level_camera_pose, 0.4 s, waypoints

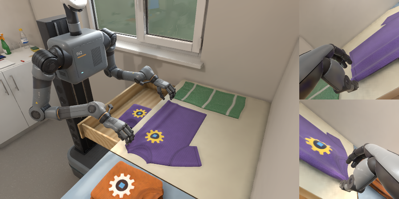R -129 728 704, 35 91 -22, 77 -41 -49, 47, tips 17 15 124, 26 79 124, 6 79 125, -15 79 121. L 105 728 1069, 35 91 -22, -77 41 49, 47, tips 17 -15 124, 26 -79 124, 6 -79 125, -15 -79 121. Base. Camera 911, -1 57 82, 100 2 0
R468682426535591478577459451047t500500500i500500500m500500500r500500500 L526682517535591478423541549047t500500500i500500500m500500500r500500500 B500500500

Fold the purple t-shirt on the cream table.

R474673422526595484580469449047m500500499 L533673513526595483420531552048
